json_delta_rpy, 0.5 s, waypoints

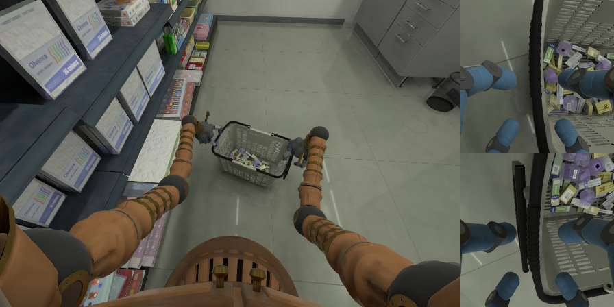R 761 -324 330, 22 14 -97, 89 39 26, 70, tips 0 -45 179, 45 0 179, 0 45 179, -45 0 179. L 883 173 324, 41 -34 -85, 36 -79 49, 69, tips 0 45 179, 44 0 179, 0 -44 179, -44 0 179. Camera 108 5 1251, 57 4 -82, 8 -100 0

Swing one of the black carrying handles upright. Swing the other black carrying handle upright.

{"right": {"position": {"x": 9.6, "y": 4.2, "z": -42.0}, "rotation": {"roll": 0.0, "pitch": 0.2, "yaw": 0.3}, "grip": 0.23, "thumb": {"thumb_x": 0.0, "thumb_y": 14.1, "thumb_z": 0.0}, "index": {"index_x": -13.3, "index_y": 0.0, "index_z": 0.0}, "middle": {"middle_x": 0.0, "middle_y": -13.3, "middle_z": 0.0}, "ring": {"ring_x": 13.3, "ring_y": 0.0, "ring_z": 0.0}}, "left": {"position": {"x": 15.3, "y": -14.9, "z": -32.6}, "rotation": {"roll": 0.3, "pitch": 0.2, "yaw": 0.0}, "grip": 0.22, "thumb": {"thumb_x": 0.0, "thumb_y": -15.6, "thumb_z": 0.0}, "index": {"index_x": -12.6, "index_y": 0.0, "index_z": 0.0}, "middle": {"middle_x": 0.0, "middle_y": 12.6, "middle_z": 0.0}, "ring": {"ring_x": 12.6, "ring_y": 0.0, "ring_z": 0.0}}}
